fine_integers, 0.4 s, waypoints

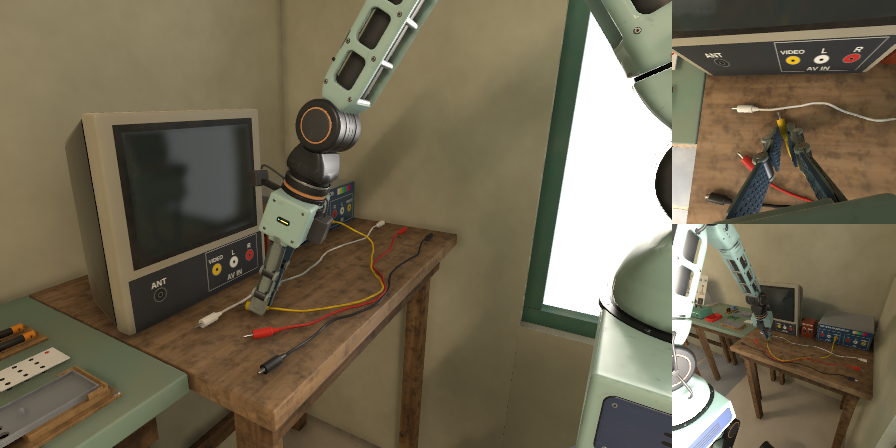R 529 99 23, 35 13 -93, 34 -94 0, 12. Camera 106 510 318, 55 -78 -29, -82 -57 0
52864,9928,2342,-29716,-5149,-5820,1174

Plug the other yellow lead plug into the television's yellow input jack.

52639,9849,3253,-29740,-5024,-5877,0
